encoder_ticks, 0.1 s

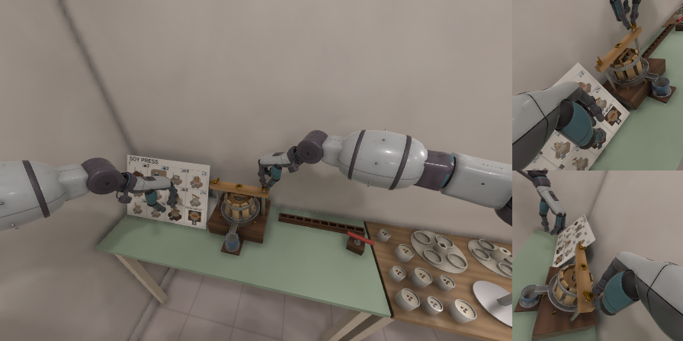R joints 96 39 -92 101 81 -40 10, 698 26 254, -2 15 -99, 57 81 11, 0, tips 21 48 153, 25 68 155, 9 56 79. L joints 95 82 -99 114 77 -37 7, 593 408 196, 0 0 -100, -88 48 0, 14, tips 22 -41 153, 34 -75 155, 9 -76 154. Torso joints 537. Base. Head 6 38. Camera 154 9 747, 78 8 -62, 11 -99 0
3136,2493,997,3198,2971,1592,2158,0,21,48,153,25,68,155,9,56,79,3126,2985,917,3342,2923,1632,2122,14,22,-41,153,34,-75,155,9,-76,154,537,0,0,2048,2117,2483

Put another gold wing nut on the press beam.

3069,2502,1078,3268,2720,1498,2450,0,24,58,150,27,56,151,9,56,79,3129,2986,919,3344,2923,1631,2122,14,22,-41,153,34,-75,155,9,-76,154,535,0,0,2048,2117,2483
